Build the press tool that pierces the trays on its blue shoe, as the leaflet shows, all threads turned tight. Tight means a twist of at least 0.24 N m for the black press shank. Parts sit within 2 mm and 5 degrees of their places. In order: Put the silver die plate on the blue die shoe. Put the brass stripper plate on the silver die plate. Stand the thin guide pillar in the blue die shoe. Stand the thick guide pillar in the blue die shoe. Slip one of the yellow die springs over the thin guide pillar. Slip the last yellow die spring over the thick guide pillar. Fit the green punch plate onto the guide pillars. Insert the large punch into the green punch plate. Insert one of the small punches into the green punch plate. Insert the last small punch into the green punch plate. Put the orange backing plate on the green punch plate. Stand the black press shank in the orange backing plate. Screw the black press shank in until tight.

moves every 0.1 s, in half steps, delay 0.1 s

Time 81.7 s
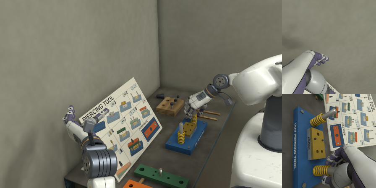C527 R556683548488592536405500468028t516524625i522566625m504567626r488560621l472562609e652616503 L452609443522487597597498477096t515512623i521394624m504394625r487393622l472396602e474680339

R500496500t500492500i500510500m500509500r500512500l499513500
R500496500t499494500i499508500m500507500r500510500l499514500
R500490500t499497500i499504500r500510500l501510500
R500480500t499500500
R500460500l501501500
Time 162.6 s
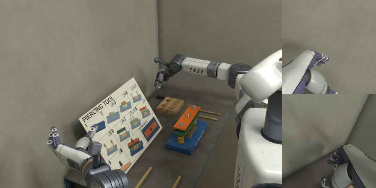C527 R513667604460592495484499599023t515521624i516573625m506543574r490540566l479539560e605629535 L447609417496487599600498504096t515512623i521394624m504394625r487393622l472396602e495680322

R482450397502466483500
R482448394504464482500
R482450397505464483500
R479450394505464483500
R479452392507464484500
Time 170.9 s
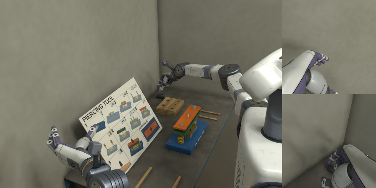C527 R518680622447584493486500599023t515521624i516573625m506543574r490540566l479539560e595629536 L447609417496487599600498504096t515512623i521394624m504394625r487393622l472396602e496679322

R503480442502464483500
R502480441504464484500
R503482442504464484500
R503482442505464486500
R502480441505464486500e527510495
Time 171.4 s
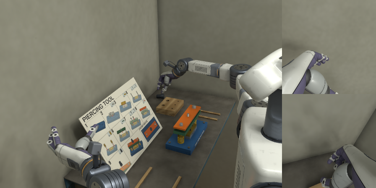C527 R519675607463591482456499590023t515521624i516573625m506543574r490540566l479539560e605629535 L447609417496487599600498504096t515512623i521394624m504394625r487393622l472396602e496679322

R502480441508464486500e525512494
R502482441508464486500e522510494
R502480441510464487500e520506494
R503482439510464487500e518508493
R503482439508464489500e517508494
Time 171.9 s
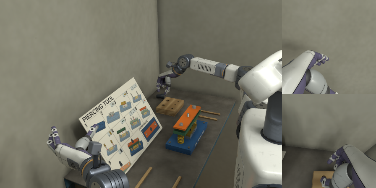C527 R521670591481596482430499571023t515521624i516573625m506543574r490540566l479539560e612632533 L447609417496487599600498504096t515512623i521394624m504394625r487393622l472396602e495680322

R502484441510466490500e518508493
R503482439513464490500e517510494
R503482439513464490500
R503482439514464491500
R503482439513466493500
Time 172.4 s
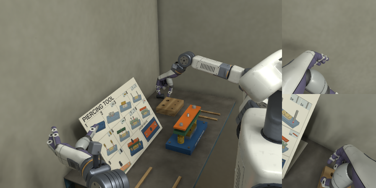C527 R522666578493599488413499549023t515521624i516573625m506543574r490540566l479539560e616634531 L447609417496487599600498504096t515512623i521394624m504394625r487393622l472396602e495680322

R504482438513464493500
R504482438514464494500
R504484438515464495500
R503482436515464495500
R506482436514464497500
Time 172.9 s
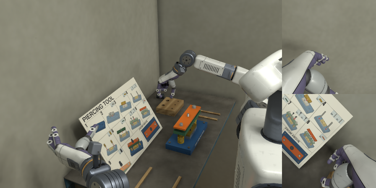C527 R523662562500600501402500519023t515521624i516573625m506543574r490540566l479539560e620636530 L447609417496487599600498504096t515512623i521394624m504394625r487393622l472396602e495680322

R507482438516466498500
R506482439516466498500
R504482438516464501500e511512494
R506484439516464501500e511514494
R507484438514466503500e508512494
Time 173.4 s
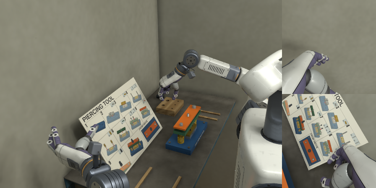C527 R525657547497599515401499488023t515521624i516573625m506543574r490540566l479539560e624638528 L447609417496487599600498504096t515512623i521394624m504394625r487393622l472396602e495680322

R507484438514464503500e511510494
R507482438516464504500
R507482438514464505500
R507482438514466505500
R509486442513466507500
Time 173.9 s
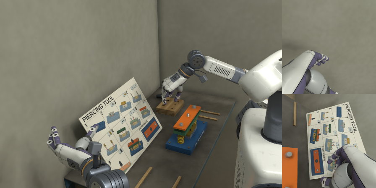C527 R526653531487595527410500457023t515521624i516573625m506543574r490540566l479539560e626640527 L447609417496487599600498504096t515512623i521394624m504394625r487393622l472396602e495680322

R509486447513468507500
R505490460509476505500
R502494474504486504500
R501498487501492501500
hold
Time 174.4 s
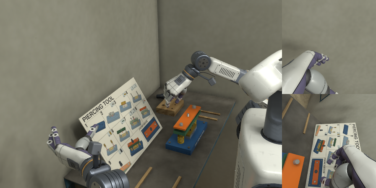C527 R527650522478593531419500441023t515521624i516573625m506543574r490540566l479539560e628641526 L447609417496487599600498504096t515512623i521394624m504394625r487393622l472396602e495680322

hold
hold
R499502510499506499500
R498504520496512499500e493504502
R497510535491522497500
R497516550490530496500
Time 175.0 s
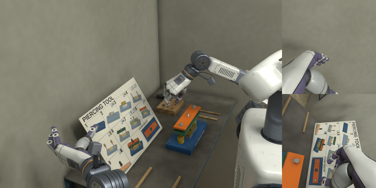C527 R527652527482594529413499450023t515521624i516573625m506543574r490540566l479539560e627642526 L447609417496487599600498504096t515512623i521394624m504394625r487393622l472396602e495680322

R496518560489536495500
R496518562489536495500
R496518562489538497500
R494518564487538499500
R496518562487538499500
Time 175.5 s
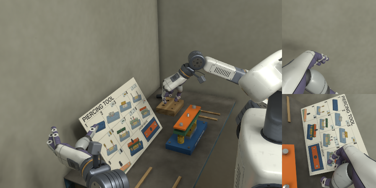C527 R526657543494597521402498481023t515521624i516573625m506543574r490540566l479539560e627639526 L447609417496487599600498504096t515512623i521394624m504394625r487393622l472396602e495680322

R497520564487538499500e490500504
R497520564489538500500
R497518564489538503500
R497520564489538503500
R497520564489538503500
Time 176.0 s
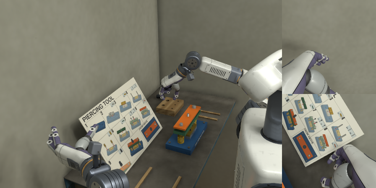C527 R525662559499599511401497516023t515521624i516573625m506543574r490540566l479539560e625638528 L447609417496487599600498504096t515512623i521394624m504394625r487393622l472396602e495680322

R497518564489536503500
R497518564487538505500
R499518562489538506500
R499520562490538507500
R500520564490538507500
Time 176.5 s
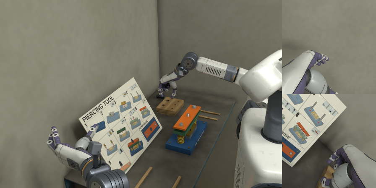C527 R525666573497600502411496545023t515521624i515573625m506543574r490540566l479539560e622636529 L447609417496487599600498504096t515512623i521394624m504394625r487393622l472396602e495680322

R500520564490538507500
R500520564492538509500
R499520562492538509500e480502506
R499518562493538510500e478500509
R499518562493538510500
